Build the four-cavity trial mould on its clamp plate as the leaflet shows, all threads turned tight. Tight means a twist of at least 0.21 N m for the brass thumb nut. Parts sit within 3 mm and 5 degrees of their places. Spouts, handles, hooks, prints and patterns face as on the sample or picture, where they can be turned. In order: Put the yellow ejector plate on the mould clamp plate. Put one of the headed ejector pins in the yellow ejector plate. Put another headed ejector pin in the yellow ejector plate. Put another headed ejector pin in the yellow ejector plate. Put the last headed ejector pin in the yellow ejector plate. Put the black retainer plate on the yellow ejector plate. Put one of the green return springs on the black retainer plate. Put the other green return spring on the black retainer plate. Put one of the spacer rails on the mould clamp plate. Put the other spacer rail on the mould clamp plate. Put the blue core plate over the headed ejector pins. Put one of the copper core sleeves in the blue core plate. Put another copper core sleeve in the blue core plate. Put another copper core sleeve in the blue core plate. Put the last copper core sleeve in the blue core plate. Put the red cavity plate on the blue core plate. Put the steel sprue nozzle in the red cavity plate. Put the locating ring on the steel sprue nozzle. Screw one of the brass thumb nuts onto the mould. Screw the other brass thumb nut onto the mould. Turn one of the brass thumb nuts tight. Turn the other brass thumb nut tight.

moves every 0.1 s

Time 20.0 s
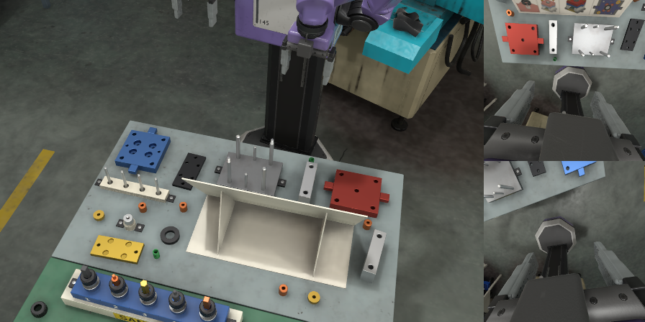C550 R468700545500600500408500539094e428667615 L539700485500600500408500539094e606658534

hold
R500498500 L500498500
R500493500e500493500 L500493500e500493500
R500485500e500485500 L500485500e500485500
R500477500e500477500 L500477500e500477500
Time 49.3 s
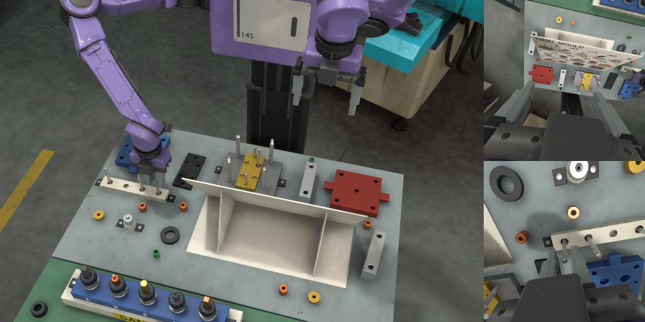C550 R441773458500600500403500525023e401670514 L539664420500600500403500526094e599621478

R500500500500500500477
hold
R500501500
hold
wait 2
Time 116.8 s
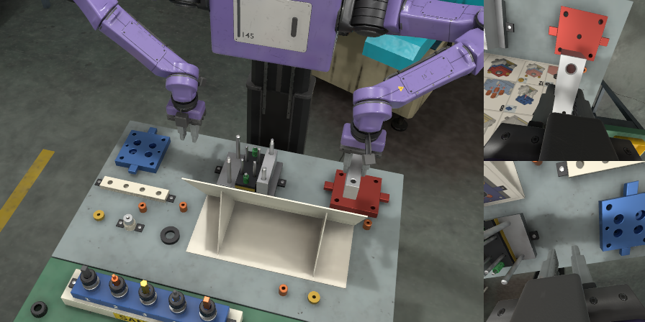C550 R463759487500600500403500525024e403654519 L567737441500600499597500474032e640663480

L433491542
L431494540
L429495538e438465462
L428497537e431470464
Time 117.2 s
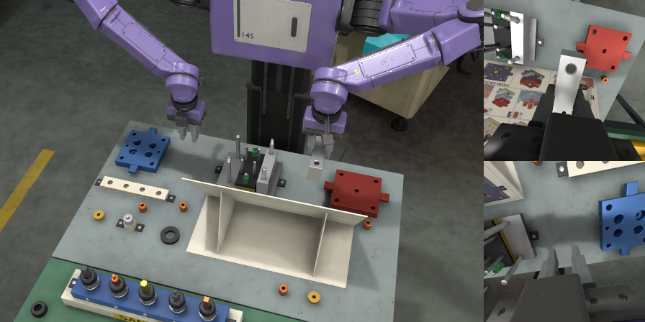C550 R463759487500600500403500525024e403654519 L546735454501600500597499474032e625650468

L428498536e427476468
L428499537e423480473
L428500537
L427502536
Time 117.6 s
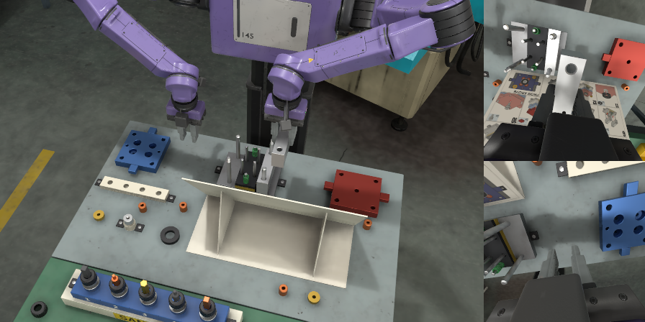C550 R463759487500600500403500525024e403654519 L524735464501600500597499474032e601643459

L427504536
L428507535e420500495
L435512532
L444517528
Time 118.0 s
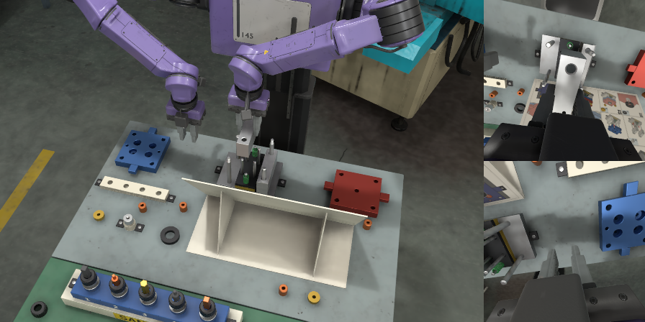C550 R463759487500600500403500525024e403654519 L502738475501600500597499474032e576642457

L461520520
L477519513
L489512506
L496506503
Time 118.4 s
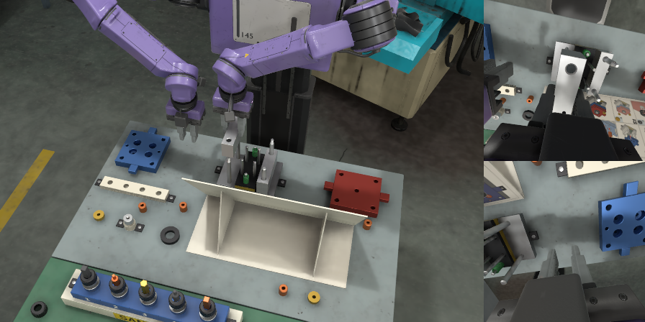C550 R463759487500600500403500525024e403654519 L495744479500600500597500474032e564645458

hold
hold
hold
hold
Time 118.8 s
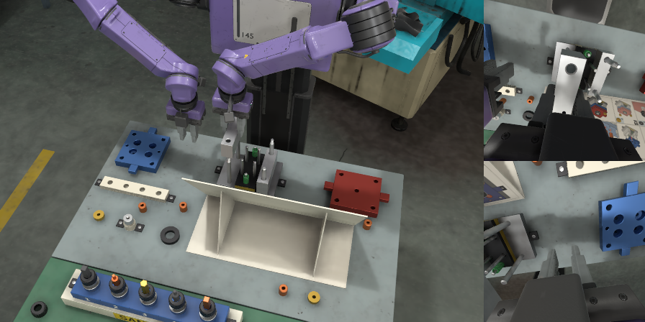C550 R463759487500600500403500525024e403654519 L494744479500600500597500474032e563645458

hold
L500501500
L500503500
L500508501
L500512501
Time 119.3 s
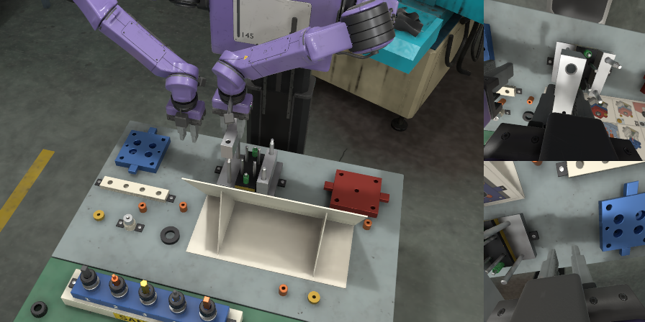C550 R463759487500600500403500525024e403654519 L494745479500600500597500474032e562646458

L500513501
L501512500
L501510500e498508497
L501509501
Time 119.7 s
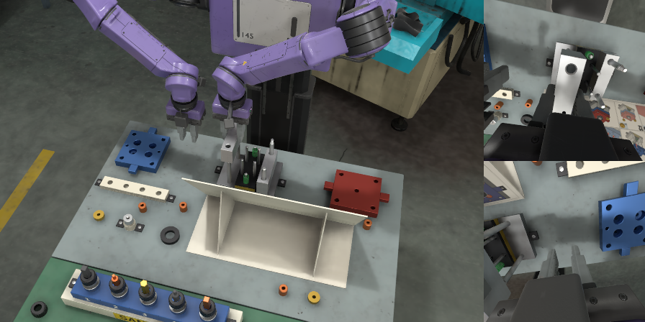C550 R463759487500600500403500525024e403654519 L494749479500600500597500474032e561648457

L500509501
L500508501
L500508500
L500509500
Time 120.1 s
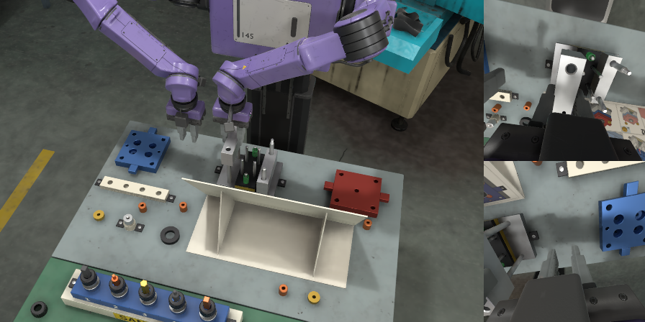C550 R463759487500600500403500525024e403654519 L494753479500600500597500474032e560650457

L500511500
L500515500
L500520500
L500526500
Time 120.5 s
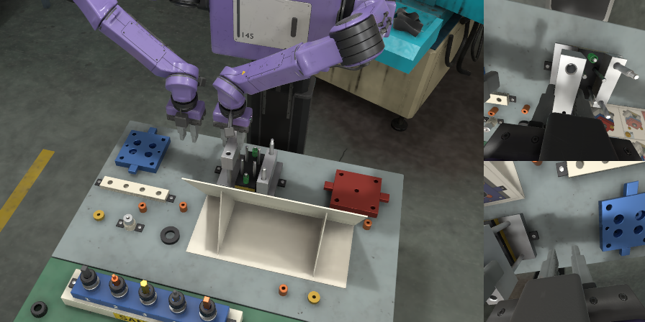C550 R463759487500600500403500525024e403654519 L494758479500600500597500474032e558653456

L500532500e489521496
L500535500
L500533500
L500529500
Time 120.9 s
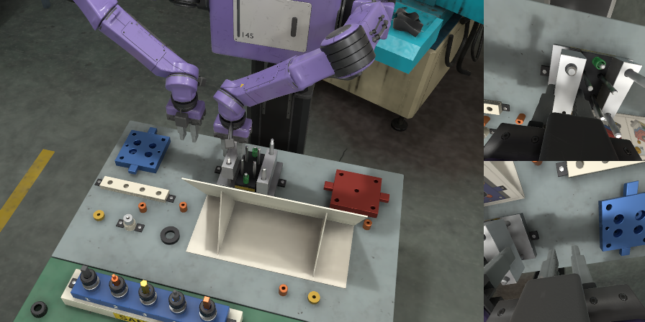C550 R463759488500600500403500525024e403654519 L494767479500600500597500474032e554660455

L500523501
L500517501
L500511501
L500506500
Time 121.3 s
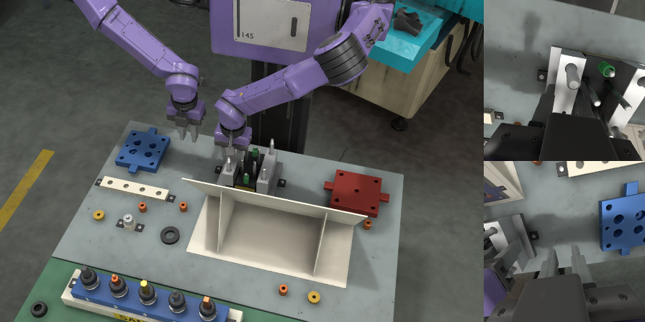C550 R463759487500600500403500525024e403654519 L494776479500600500597500474032e551664455

hold
hold
hold
L500501501500500500510
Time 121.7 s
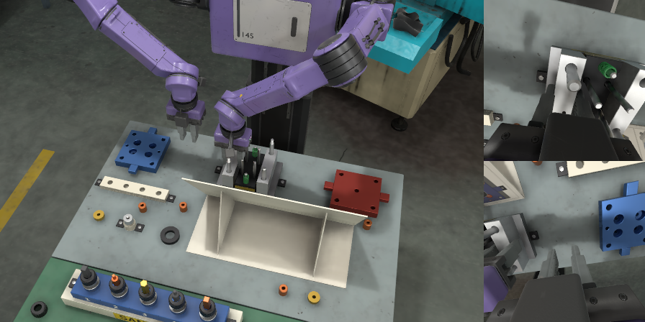C550 R463759488500600500403500525024e403654519 L494776479500600500597500474032e551664455

L500501501500500500508
hold
L501501500
L501497500
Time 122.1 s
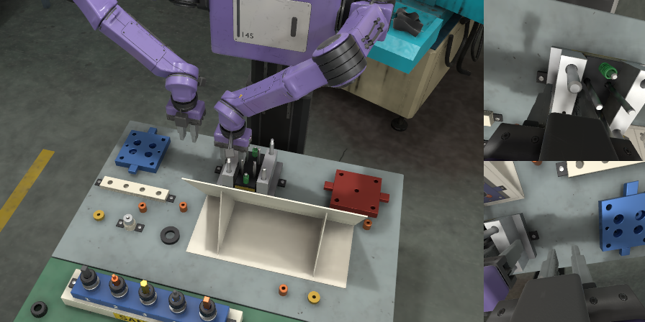C550 R463759488500600500403500525024e403654519 L494777479500600500597500474040e551664455

L501492500
L500483500
L500475500e509485500
L501468502e512480500
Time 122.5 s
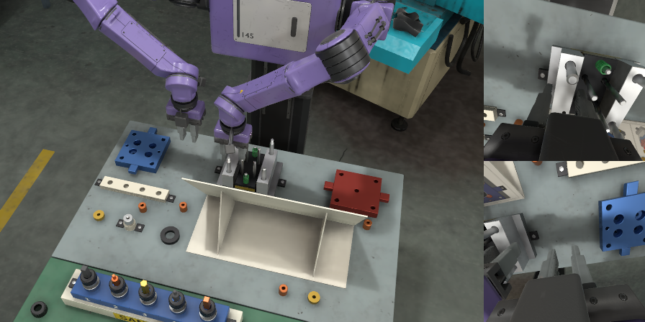C550 R463759488500600500403500525024e403654519 L494771479500600500597500474040e552662455

L502462505e514476501
L504459511e515472503
L505456517
L505460519
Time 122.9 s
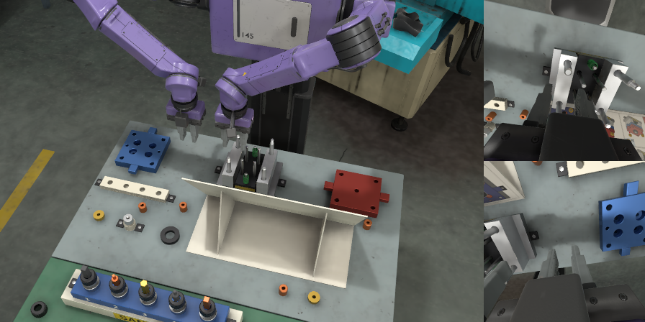C550 R463759487500600500403500525024e403654519 L495758482500600500597500474040e557654456

L504468517500500500500
L503480512
L501489506
hold
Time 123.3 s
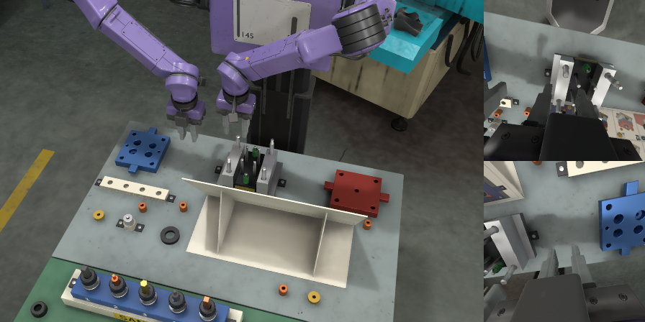C550 R463759488500600500403500525024e403654519 L496752486500600500597500474040e558647458

hold
hold
hold
R500502500 L501503501 B500500499
B500500493
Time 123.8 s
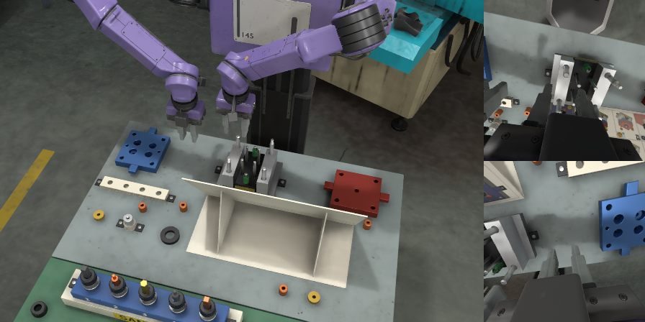C550 R463759488500600500403500525024e403654519 L496752486500600500597500474040e558647458

B501500482
R500501500 B503500468
R499498501 L498497500 B504500455
B505500444
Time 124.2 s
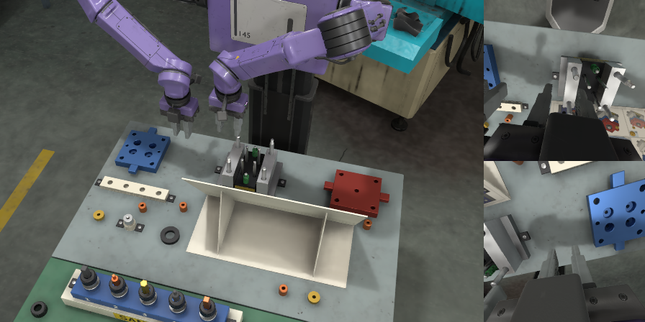C550 R458760492500600500405500532024e401654527 L491752488500600500594500467040e551648455

B506500435
B507500428
B507500422
B507499418
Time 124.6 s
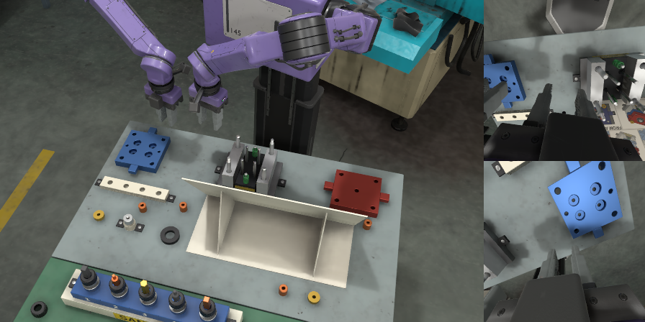C550 R445759506500600500415500552024e397654550 L476752495500600500584500446040e530647450

R500500501 L500500501 B508499417
B508499419
B507500423
B506500428
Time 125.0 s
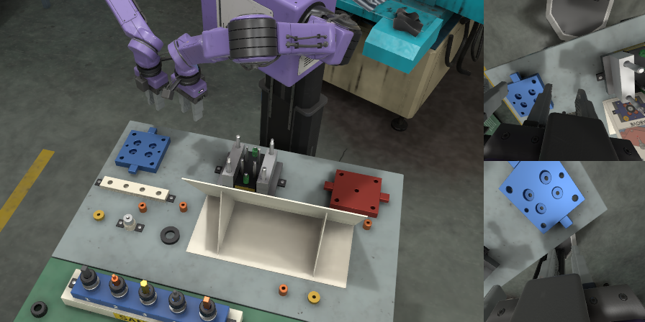C550 R435759523500600500429500570024e399654577 L463752505500600500570500429040e506647450

B506500436
B505500446
R500500499 B504500458
B503500471
